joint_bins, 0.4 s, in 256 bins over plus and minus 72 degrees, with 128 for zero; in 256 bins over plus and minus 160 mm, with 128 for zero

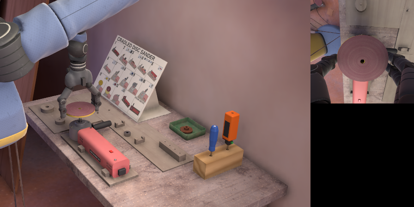R joints 112 11 -124 129 -55 -1 -148, 506 21 139, 1 -1 -100, 98 -17 1, 116, tips 0 -71 177, 15 67 178, -15 67 178. Torso joints 780. Base. Camera -508 -1361 1026, 65 62 -45, 71 -71 5

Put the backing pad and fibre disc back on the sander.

127 128 128 128 128 127 128 169 128 128 128 128 128 128 128 128 128 128 128 128 128
